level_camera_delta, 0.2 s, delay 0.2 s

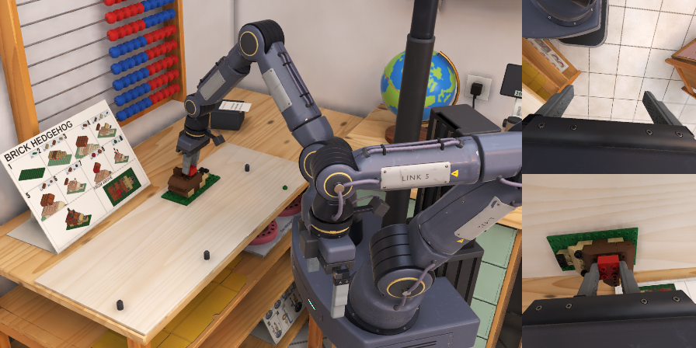R -203 916 1625, -18 98 10, -49 0 -87, 30. L 119 683 805, 0 100 0, 26 0 -97, 110. Base. Camera 1021, 1 50 87, 100 -1 0

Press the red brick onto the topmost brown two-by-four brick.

R497508502500500500470 L500500500500500500500 B500500500
